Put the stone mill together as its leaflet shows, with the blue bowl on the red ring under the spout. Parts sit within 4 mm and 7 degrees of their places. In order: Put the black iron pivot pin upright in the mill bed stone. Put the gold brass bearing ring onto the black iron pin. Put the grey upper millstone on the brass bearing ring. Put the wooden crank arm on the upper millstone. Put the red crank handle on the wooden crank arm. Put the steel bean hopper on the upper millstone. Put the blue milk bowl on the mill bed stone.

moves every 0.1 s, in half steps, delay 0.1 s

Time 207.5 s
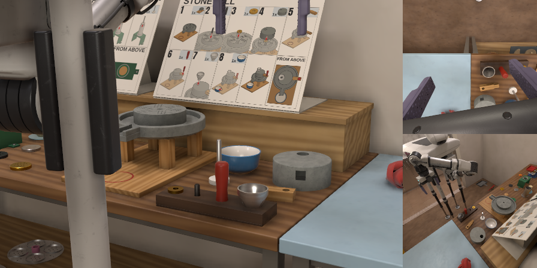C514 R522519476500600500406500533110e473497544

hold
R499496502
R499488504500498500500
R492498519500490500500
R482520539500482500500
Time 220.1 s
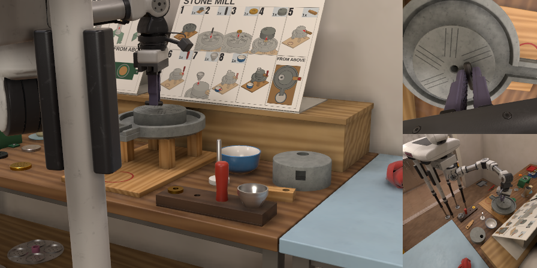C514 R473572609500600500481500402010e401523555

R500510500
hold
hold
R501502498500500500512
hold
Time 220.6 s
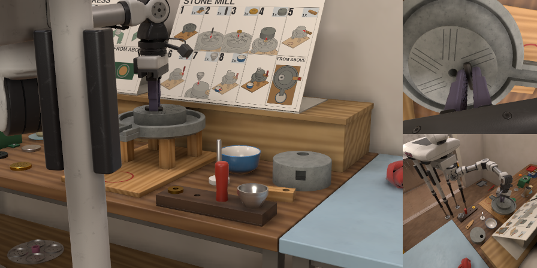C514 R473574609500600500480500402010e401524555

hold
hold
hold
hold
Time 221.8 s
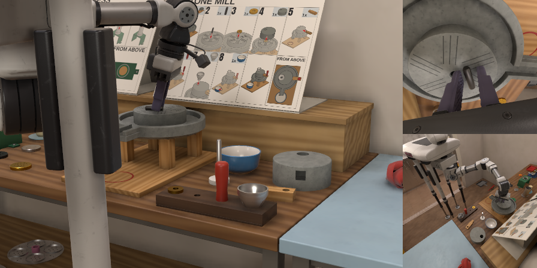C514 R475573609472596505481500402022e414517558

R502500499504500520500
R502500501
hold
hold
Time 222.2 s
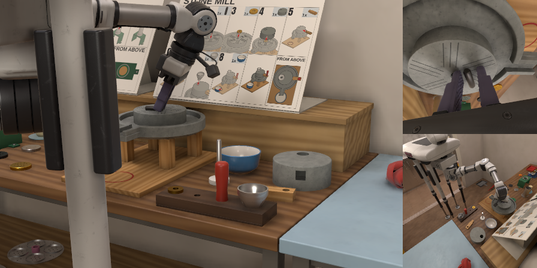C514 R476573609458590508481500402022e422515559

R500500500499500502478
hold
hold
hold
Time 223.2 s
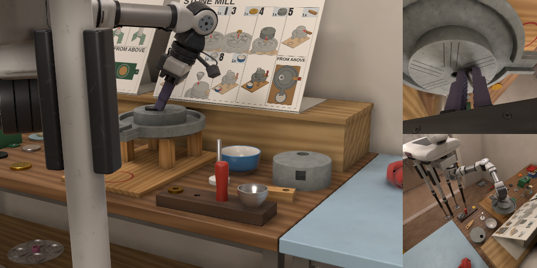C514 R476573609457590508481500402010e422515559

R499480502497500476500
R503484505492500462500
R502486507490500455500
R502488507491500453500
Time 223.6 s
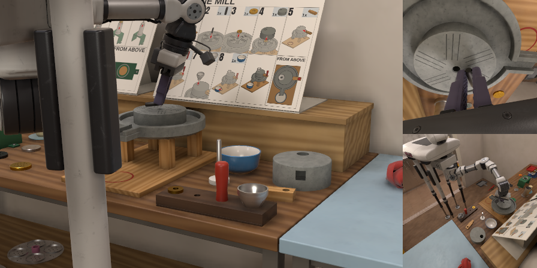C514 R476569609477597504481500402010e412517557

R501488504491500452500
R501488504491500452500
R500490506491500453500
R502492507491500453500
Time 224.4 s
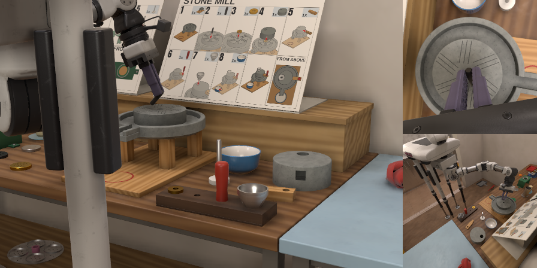C514 R476565612542591492480500402010e392534552

R498496506491500453500
R498496506491500452500
R498496506491500452500
R500496506490500455500
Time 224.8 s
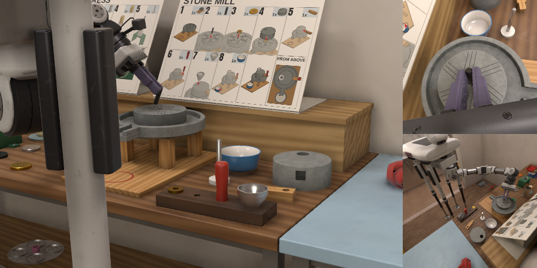C514 R476563613571569486480500402010e388550548

R500498506492500462500
R499498504495500469500
R499498502497500482500
hold
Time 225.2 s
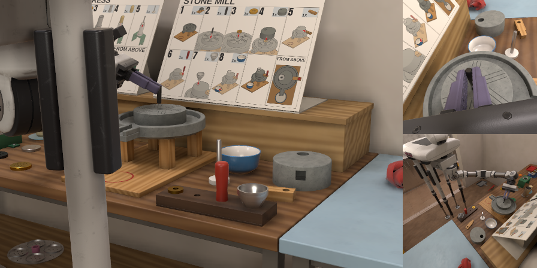C514 R476563614587545482480500402010e388563546

hold
hold
R498508499501500502500
R498516499
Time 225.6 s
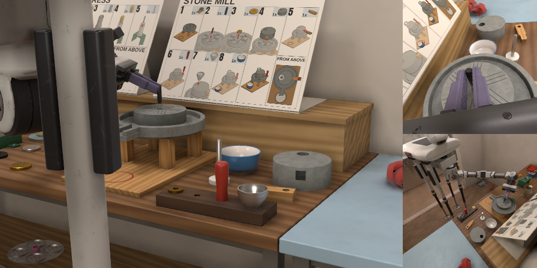C514 R476563614588543482480500402010e388564546

R500518500
R500516500
R500514500
R500514500
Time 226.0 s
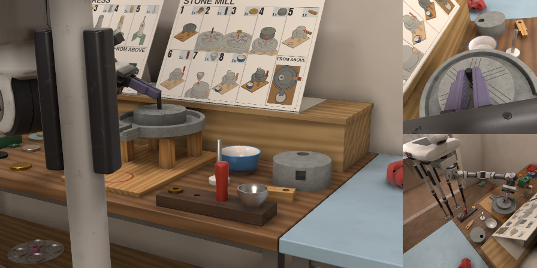C514 R476567614588544482480500402010e388565545

R500516500501500502500
R500520500
R500520500
R500516500
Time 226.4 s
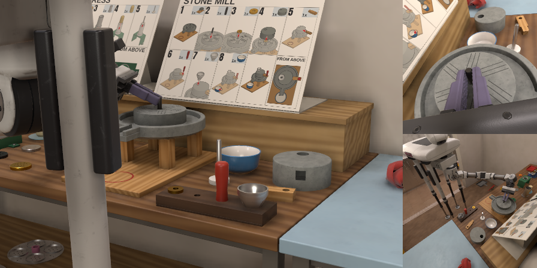C514 R476571614588545483480501402010e388567544

R500510500
hold
hold
R500502500500500500520
hold
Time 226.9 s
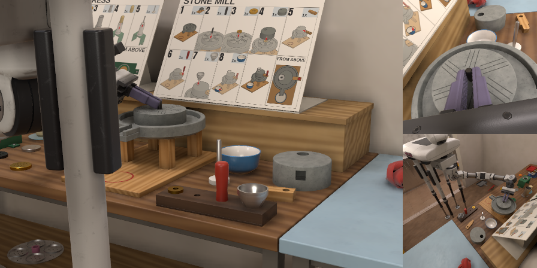C514 R476572614588545483480501402010e388568544

hold
hold
hold
hold
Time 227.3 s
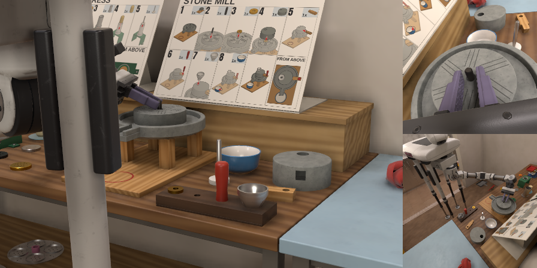C514 R476572614588544483480501402030e388568544

R500492500
R500480500
R499462496499500502500
R501442488500500506500
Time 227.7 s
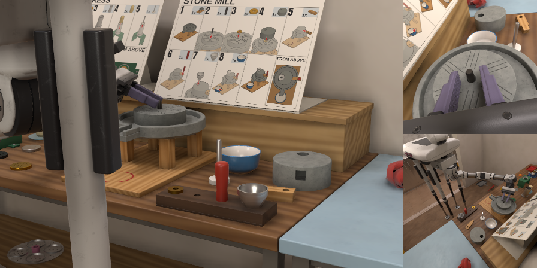C514 R476569614588545483480500402030e388566545

R506448464505502518500
R512478433508504536500
R516500411509504547500
R516506405510504549500
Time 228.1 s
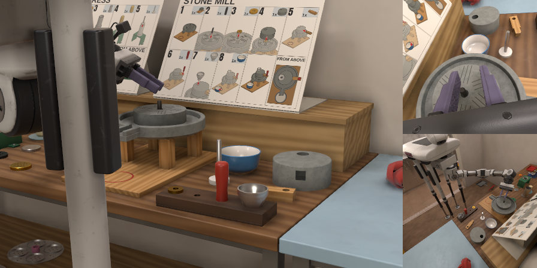C514 R478561604577561484479501402030e382555543

R515508400510504549518
R514508398510504549500
R516508396510504549500
R517506394509506547500
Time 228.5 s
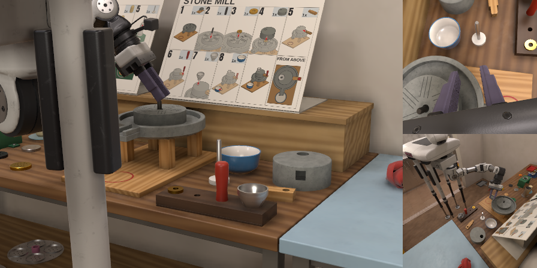C514 R481563585553584488476501403037e379542542

R517504394510506543500
R516504396511504541500
R518512399509504538500
R516528403507506533500
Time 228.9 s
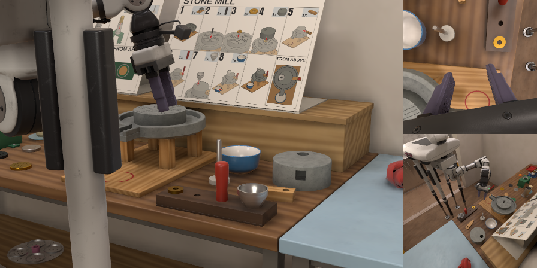C514 R485564559519598496473501404048e387519546

R514554419505504526500
R510582445505502518500
R505596470503502511500
R501594488
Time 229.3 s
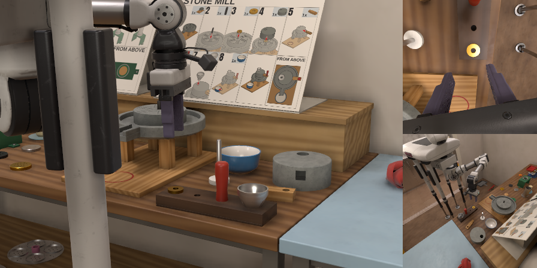C514 R487576544502600500471500404048e395515549

R501576498
R500552500
R500528500
hold
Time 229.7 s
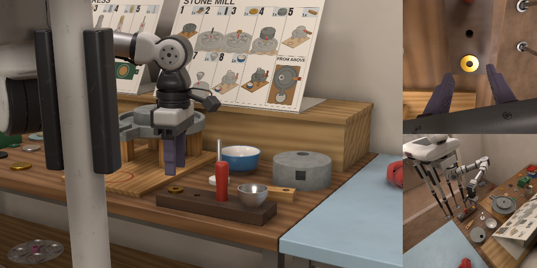C514 R487592543499600500470500405048e398521553

R500502500
hold
hold
R500506500
R500514500
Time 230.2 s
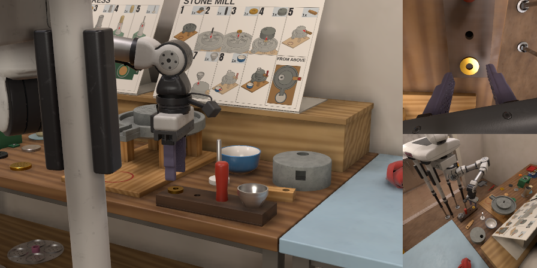C514 R487594543500600500470500405048e398522553

R500526500
R500534500
R500530500e503524505
R500520500
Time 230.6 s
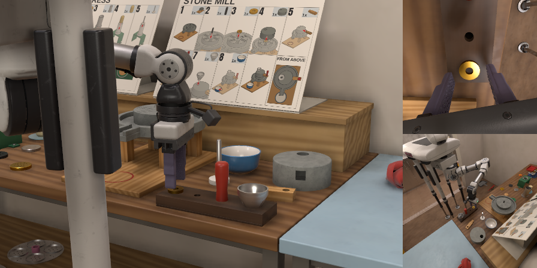C514 R487599543500600500470500405048e399525554

hold
R500502500
R500500500500500500460
R500502500500500500460
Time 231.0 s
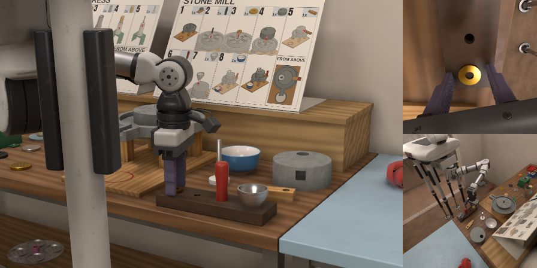C514 R487602543500600500470500405048e399527554

R500502500500500500460
R500500500500500500461
hold
hold
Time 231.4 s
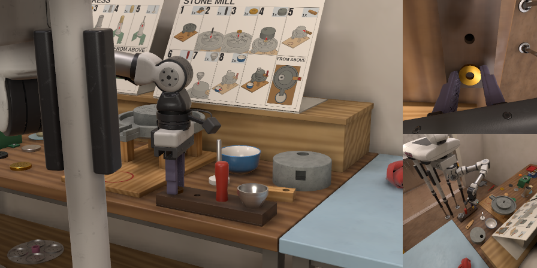C514 R487602543500600500470500405030e399527554

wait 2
R500488500
R500472500
R500448508
R496432520
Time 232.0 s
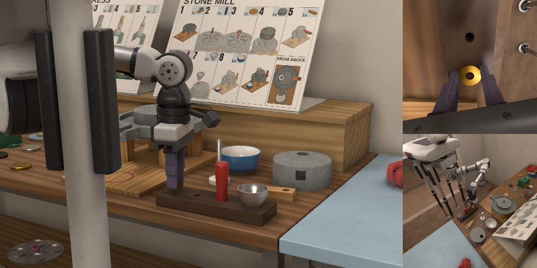C514 R487598543500600500470500405030e398526554

R492430548
R489436574
R486448590
R484456597500500500500
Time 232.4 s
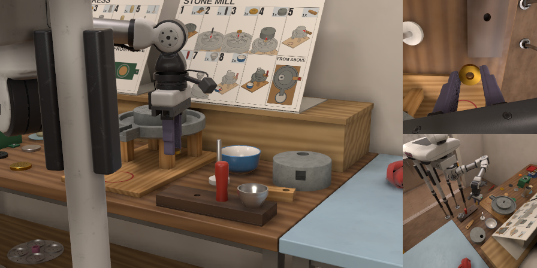C514 R485583555500600500470500405030e395519551

R482460601
R482460601
R483460599
R485460600
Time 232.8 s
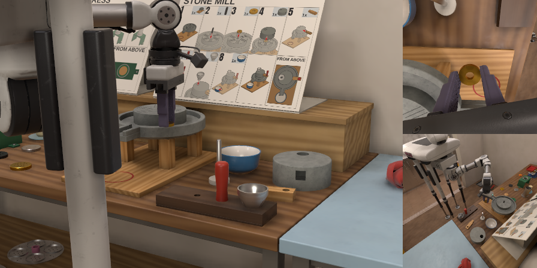C514 R482574577500600499470499405030e395518550

R484460602
R484460602
R485460600
R484464595
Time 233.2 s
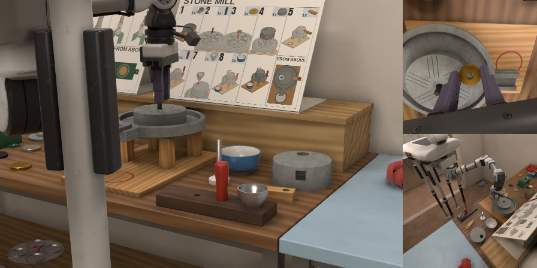C514 R478565599500600499470499405030e400516552

R487486578
R492512556
R495526530
R499524510
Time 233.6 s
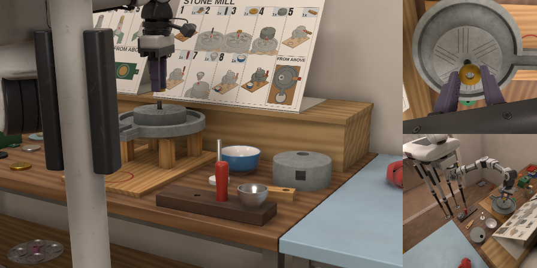C514 R476564614500600500470500405030e407517556

R502514501
R500506500
hold
hold
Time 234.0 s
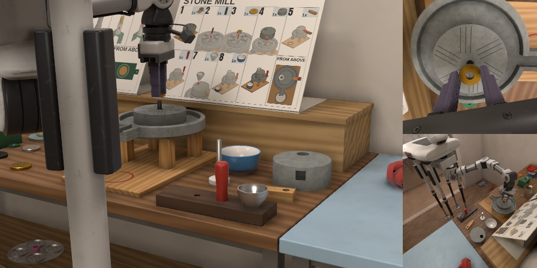C514 R476566615500600500470500405030e407518556

R502506499
R503514497
R502516499
R500516500
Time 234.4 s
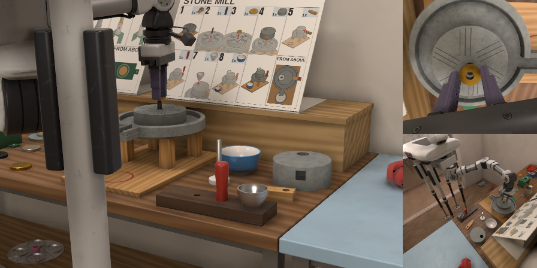C514 R476568614500600500470500405030e407519556

R500518500
R500520500
R500520500
R500518500
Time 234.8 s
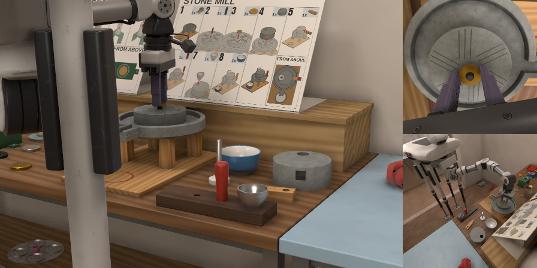C514 R476572614500600500470500405030e407521556

R500512500
hold
hold
R500502500500500500518
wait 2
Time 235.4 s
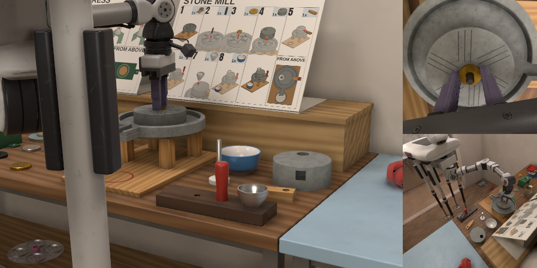C514 R476574614500600500470500405030e406522556

hold
hold
hold
R500492500
